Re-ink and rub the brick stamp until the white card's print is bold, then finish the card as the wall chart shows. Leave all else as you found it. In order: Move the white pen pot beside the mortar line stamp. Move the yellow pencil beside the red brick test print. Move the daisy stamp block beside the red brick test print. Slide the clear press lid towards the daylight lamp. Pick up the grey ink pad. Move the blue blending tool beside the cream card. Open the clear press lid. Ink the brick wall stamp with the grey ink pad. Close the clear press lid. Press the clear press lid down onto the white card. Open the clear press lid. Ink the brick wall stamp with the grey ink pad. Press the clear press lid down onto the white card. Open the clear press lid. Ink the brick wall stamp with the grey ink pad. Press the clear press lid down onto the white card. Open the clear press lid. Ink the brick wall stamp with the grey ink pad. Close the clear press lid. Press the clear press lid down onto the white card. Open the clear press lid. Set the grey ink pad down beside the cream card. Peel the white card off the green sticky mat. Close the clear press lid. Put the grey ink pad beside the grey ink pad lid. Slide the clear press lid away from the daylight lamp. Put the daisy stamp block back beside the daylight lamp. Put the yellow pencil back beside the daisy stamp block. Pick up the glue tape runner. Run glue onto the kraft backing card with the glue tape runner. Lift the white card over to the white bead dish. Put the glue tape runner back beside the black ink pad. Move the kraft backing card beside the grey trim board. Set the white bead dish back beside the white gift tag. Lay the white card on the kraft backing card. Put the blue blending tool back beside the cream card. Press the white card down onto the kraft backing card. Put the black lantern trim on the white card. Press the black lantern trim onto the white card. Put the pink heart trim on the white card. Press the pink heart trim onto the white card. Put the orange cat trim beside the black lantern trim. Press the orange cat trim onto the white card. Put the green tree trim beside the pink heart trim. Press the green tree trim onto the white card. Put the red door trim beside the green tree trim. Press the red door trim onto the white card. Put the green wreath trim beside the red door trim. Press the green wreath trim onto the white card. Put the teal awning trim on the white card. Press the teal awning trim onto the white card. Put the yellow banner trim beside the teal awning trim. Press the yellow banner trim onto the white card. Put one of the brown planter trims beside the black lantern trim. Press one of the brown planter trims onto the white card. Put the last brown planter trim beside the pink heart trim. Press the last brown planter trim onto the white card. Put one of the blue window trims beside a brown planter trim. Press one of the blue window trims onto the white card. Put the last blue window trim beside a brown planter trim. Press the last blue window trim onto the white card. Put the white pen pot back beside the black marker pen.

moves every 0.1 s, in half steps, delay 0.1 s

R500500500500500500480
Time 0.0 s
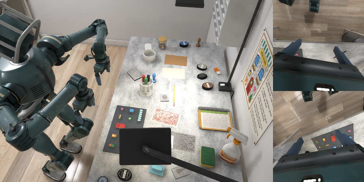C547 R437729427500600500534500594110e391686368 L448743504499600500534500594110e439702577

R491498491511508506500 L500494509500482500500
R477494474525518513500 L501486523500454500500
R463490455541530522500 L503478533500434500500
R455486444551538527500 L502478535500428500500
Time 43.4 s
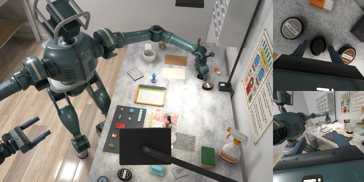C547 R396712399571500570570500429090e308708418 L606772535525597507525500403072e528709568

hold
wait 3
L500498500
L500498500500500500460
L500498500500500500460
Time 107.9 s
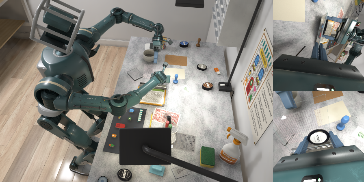C547 R537759519512570570598501482069e476714430 L526745538488570429488428431003e465699609

R527490510
R513482523
R493482526
R476490519
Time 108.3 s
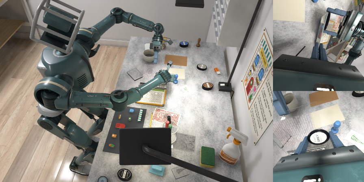C547 R541757521512571570598501482069e476713435 L526745538488570429489428431003e465700609

R465496515
R459500512
R458502512
R456504511
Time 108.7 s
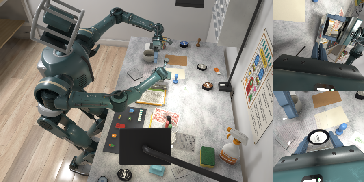C547 R535755523513571570598500482069e476711429 L526745538488570429489428431003e465700609

R456504511
R456504511
R456504511
R455504512
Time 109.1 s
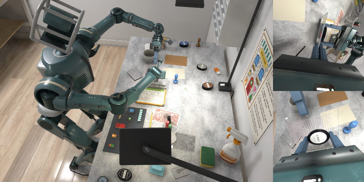C547 R527755524513570570598500482069e476709424 L526745538488570429488428431003e465700609

R456504511
R456504511
R456504511
R458504512
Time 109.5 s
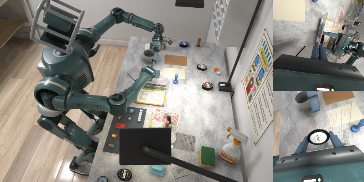C547 R518755526513570570598500482069e475706421 L526745538488570429488428431004e465700609

R456502511
R458502512
R468494517
R483488523
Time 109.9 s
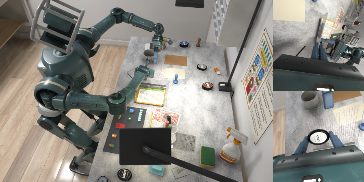C547 R511755528513571570598500482069e475702421 L526745538487570429488428431003e465699609

R502484522
R517486516
R528492508
R536498501
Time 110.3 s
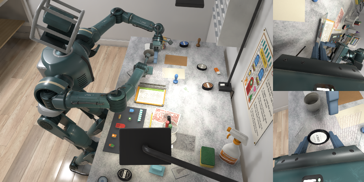C547 R511752531512571570598501482069e476702424 L526745538487570430488428431003e465699608

R541502495
R544502494
R542504493
R542504493
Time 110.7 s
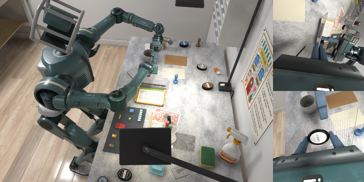C547 R519751530512571570598501482069e476706426 L526745538488570430488428431003e465699609

R540504492
R542504493
R542502493
R541502495
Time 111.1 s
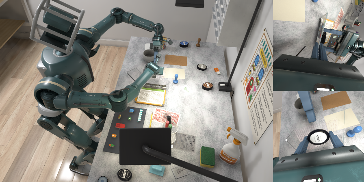C547 R528751528512571570598501482069e476708430 L526745538488570429488428431004e465700609

R542504493
R541502495
R542504493
R539502496
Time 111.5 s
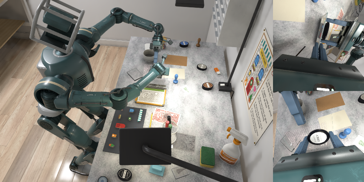C547 R536751527512571570598501482069e476710436 L526745538488570429488428431004e465700609

R536498501
R529490509
R515484519499500497500
R499482522
